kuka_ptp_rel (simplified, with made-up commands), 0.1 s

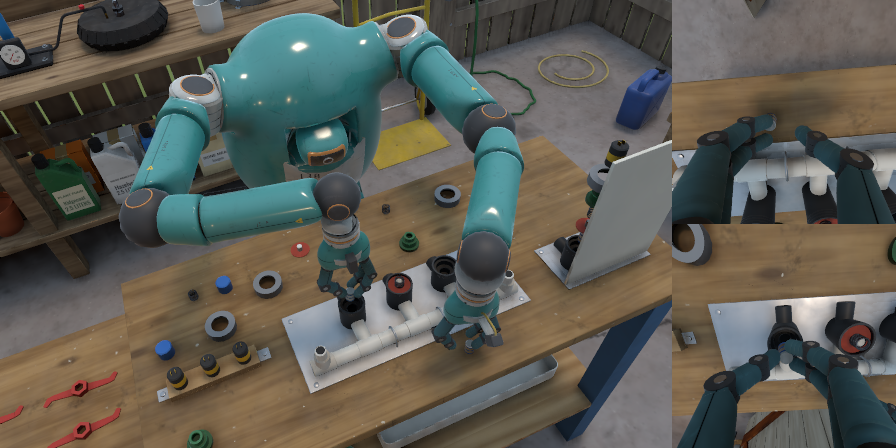R joints 103 51 -66 101 93 -95 -17, 484 -88 952, 1 0 -100, 0 100 0, 6, tips 0 -12 145, 12 9 146, -12 13 147. L joints 105 28 -68 46 -94 91 -57, 635 64 900, -1 -3 -100, -12 -99 3, 24, tips 0 21 146, 12 -20 147, -12 -20 147. Torso joints 432. Base. Camera 1012 -249 1725, -65 19 -73, 37 93 -9

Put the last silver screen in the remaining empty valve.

R: GRIP(0.0)
L: GRIP(23.8)
